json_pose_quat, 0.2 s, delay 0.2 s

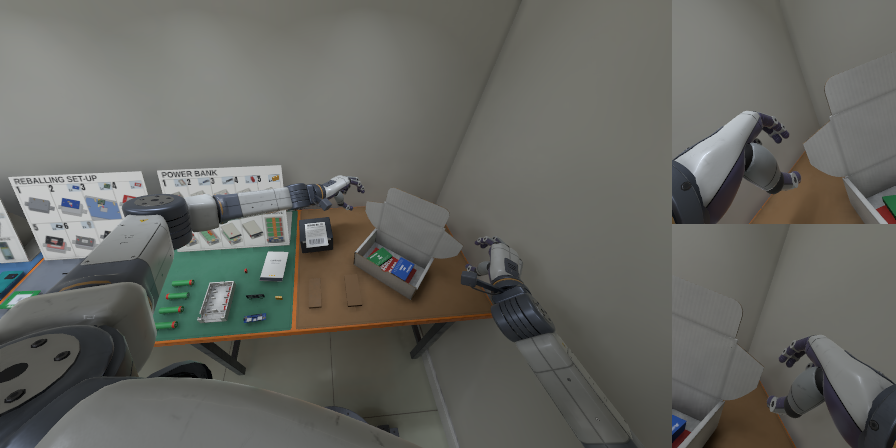R 589 -225 189, 62 19 -76, 78 -26 57, 55, tips 15 12 125, 24 81 126, 6 82 125, -10 40 66, -22 39 60. L 718 151 190, 38 -52 -76, -78 27 -57, 55, tips 15 -12 124, 24 -82 126, 6 -82 125, -10 -41 66, -21 -39 60. Base. Camera 126 25 691, 66 22 -72, 31 -95 0
{"right": {"position": [0.589, -0.225, 0.189], "rotation": [0.132, 0.728, 0.593, 0.318], "gripper": 0.055, "thumb": [0.015, 0.012, 0.125], "index": [0.024, 0.081, 0.126], "middle": [0.006, 0.082, 0.125], "ring": [-0.010, 0.040, 0.066], "little": [-0.022, 0.039, 0.060]}, "left": {"position": [0.718, 0.151, 0.190], "rotation": [0.024, -0.498, 0.796, -0.343], "gripper": 0.055, "thumb": [0.015, -0.012, 0.124], "index": [0.024, -0.082, 0.126], "middle": [0.006, -0.082, 0.125], "ring": [-0.010, -0.041, 0.066], "little": [-0.021, -0.039, 0.060]}, "base": [0.000, 0.000, 0.000]}

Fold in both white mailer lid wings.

{"right": {"position": [0.600, -0.225, 0.187], "rotation": [0.132, 0.729, 0.592, 0.318], "index": [0.024, 0.082, 0.126]}, "left": {"position": [0.727, 0.144, 0.188], "index": [0.024, -0.081, 0.126]}}
